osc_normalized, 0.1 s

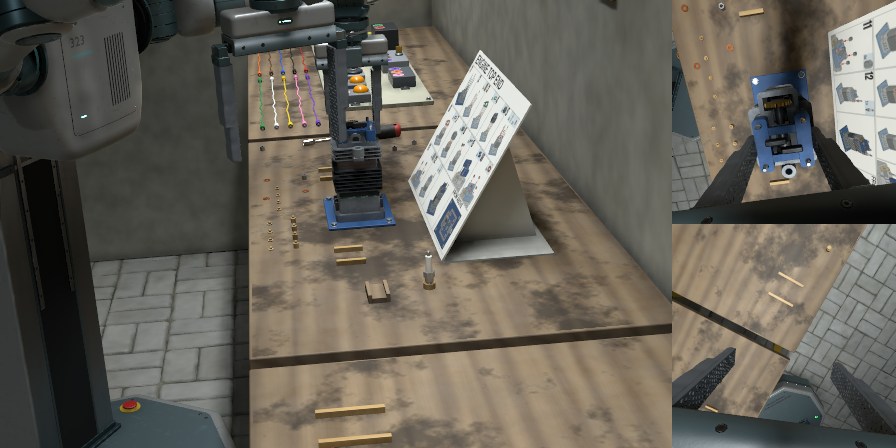R 731 -405 348, 0 1 -100, -64 -77 0, 128. L 523 214 173, 0 1 -100, 86 51 0, 69. Base. Camera 1372 -1529 734, -43 83 -36, 90 44 -6

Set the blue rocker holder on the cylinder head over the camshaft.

[0.000, 0.000, 0.000, 0.000, 0.000, 0.000, -1.00, 0.001, 0.000, 0.008, 0.000, 0.000, 0.000, 0.08, 0.000, 0.000, 0.000]
